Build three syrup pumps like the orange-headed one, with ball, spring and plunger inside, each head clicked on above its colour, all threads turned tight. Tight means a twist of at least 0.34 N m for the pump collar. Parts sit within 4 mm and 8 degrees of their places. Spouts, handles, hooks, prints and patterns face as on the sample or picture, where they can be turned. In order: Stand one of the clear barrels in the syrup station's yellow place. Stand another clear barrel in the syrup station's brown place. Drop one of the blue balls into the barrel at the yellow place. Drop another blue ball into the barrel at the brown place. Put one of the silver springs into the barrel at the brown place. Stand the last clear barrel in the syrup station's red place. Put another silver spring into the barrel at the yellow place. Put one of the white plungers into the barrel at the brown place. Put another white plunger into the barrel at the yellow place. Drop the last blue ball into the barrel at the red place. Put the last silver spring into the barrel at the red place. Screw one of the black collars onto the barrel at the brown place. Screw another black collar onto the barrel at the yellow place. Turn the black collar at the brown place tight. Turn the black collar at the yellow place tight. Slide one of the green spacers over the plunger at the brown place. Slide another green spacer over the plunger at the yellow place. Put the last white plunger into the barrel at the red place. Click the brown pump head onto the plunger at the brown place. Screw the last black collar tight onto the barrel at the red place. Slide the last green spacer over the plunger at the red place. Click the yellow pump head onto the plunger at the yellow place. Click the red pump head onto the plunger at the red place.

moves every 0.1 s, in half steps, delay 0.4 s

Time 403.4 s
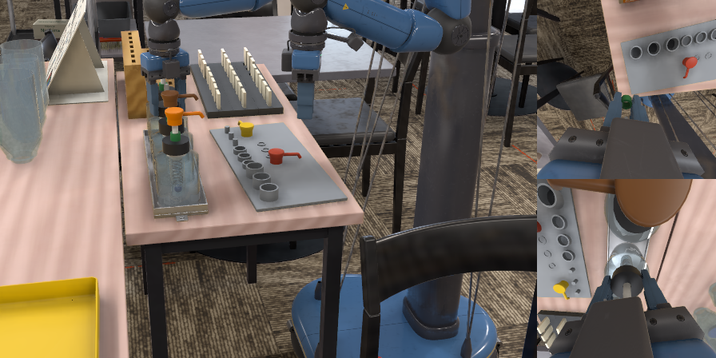C526 R445645636500600500411500454051e509577682 L518627583500600500510500599019e588593614

R500500500500596500500
R500498500500596500500
R500498500500596500500
R502498500500596500500
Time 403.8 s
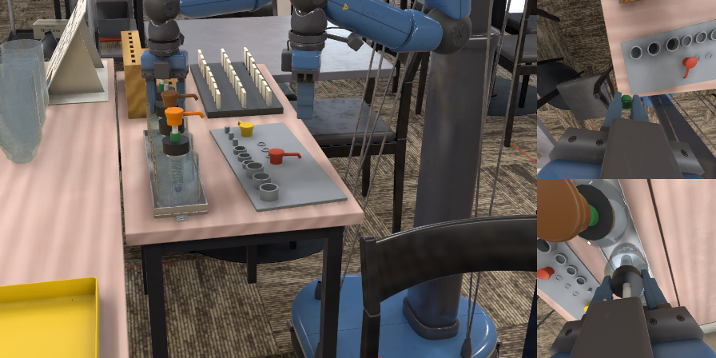C526 R445646636500600500401500511051e509577682 L518627583500600500510500599019e588593614

R502498500500596500500
R502498500500598500500
R502498500500602500500
R500500500500602500500
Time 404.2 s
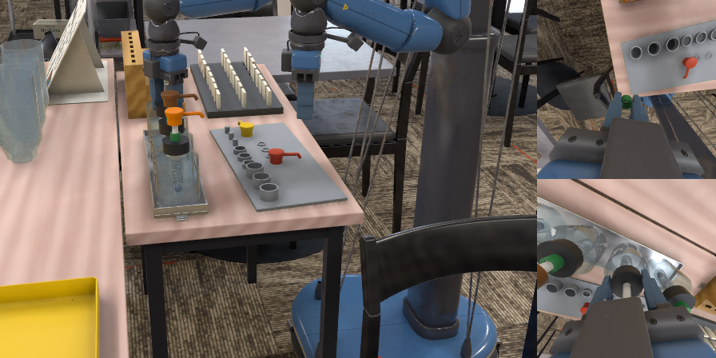C526 R445646636500600500434500575051e509577682 L518627583500600500510500599019e588593614

R500500500500602500500
R500500500500602500500
R500500500500602500500
R500500500500600500500
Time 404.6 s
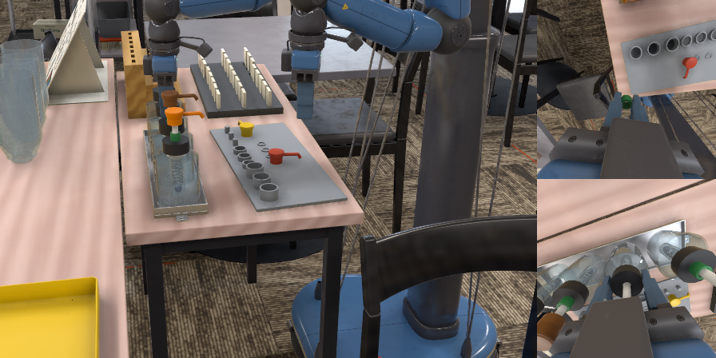C526 R445646636500600500500500600052e509578683 L518627583500600500510500599019e588593614

R500500500500588500500
R500500500500572500500
R500500500500544500500
hold
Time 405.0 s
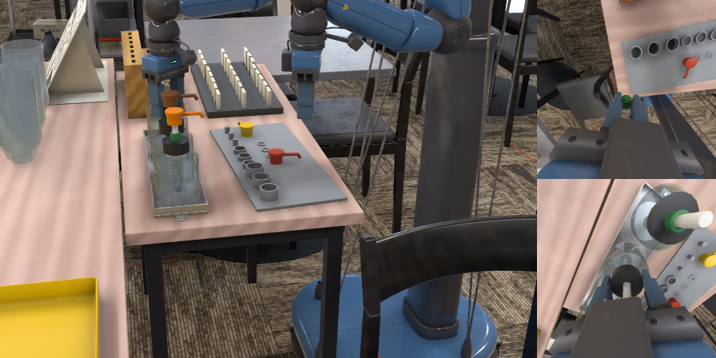C526 R445646636500600500567500574053e509577682 L518627583500600500510500599019e588593614

hold
R500500502500508500511
hold
hold
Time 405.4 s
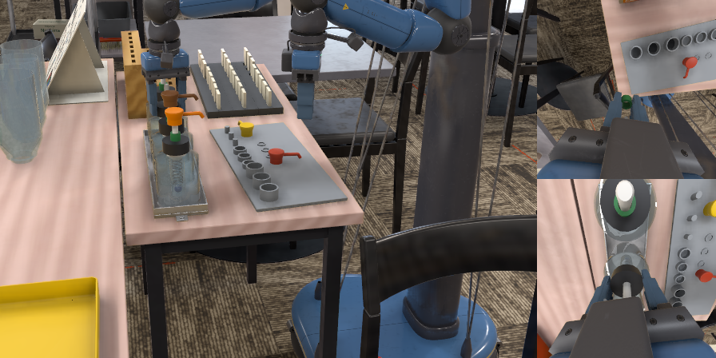C526 R445646636500600500594500535053e509577682 L518627583500600500510500599019e588593614

hold
hold
hold
R500498498
R500494498
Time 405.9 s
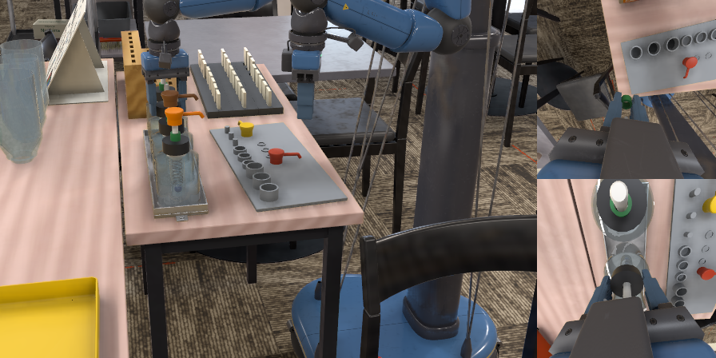C526 R445646636500600500594500533062e509577682 L518627583500600500510500599019e588593614

R502490500 L498500500
R501478502 L490498506
R501462504500498500500 L482498514
R502440509500496500500 L470498522499500506500
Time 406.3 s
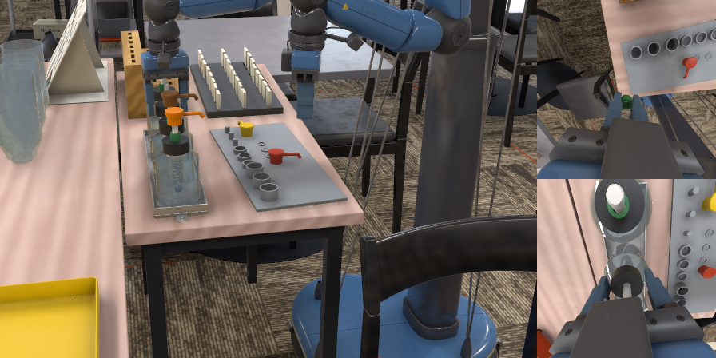C526 R445646636500600500595500531063e509577682 L518627583500600500510500599019e588593614

R505428515500494500500 L457496527497500512500
R508434527500490500500 L441494540
R512448538500488498500 L428494553500500500500
R516472547500484498500 L418492559502500499500
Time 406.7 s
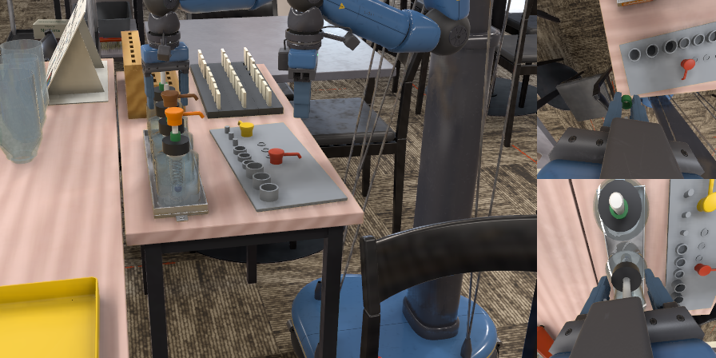C526 R445640636500600500595500532063e509578683 L516627585500600500510500599019e587593613

R518498554500480500500 L414492560
R529524562500476500500 L414492562
R541542569500472498500 L416492562502500500500
R552554568502470499500 L416492562502500499500
